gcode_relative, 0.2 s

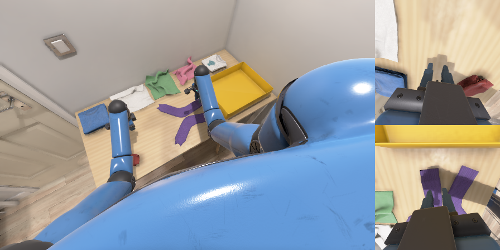R 562 -337 96, 0 0 -100, -96 -27 0, 25. L 562 110 94, 12 5 -99, -99 -5 -12, 24. Base. Camera 87 -27 851, 40 -19 -89, -43 -90 0

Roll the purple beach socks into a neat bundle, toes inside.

T1 G91 G1 X5.0 Y-3.2 Z-2.1 A0.0 B0.1 C-5.8 S24.9
T2 G91 G1 X16.4 Y2.5 Z-0.7 A-0.9 B2.4 C-4.9 S24.3
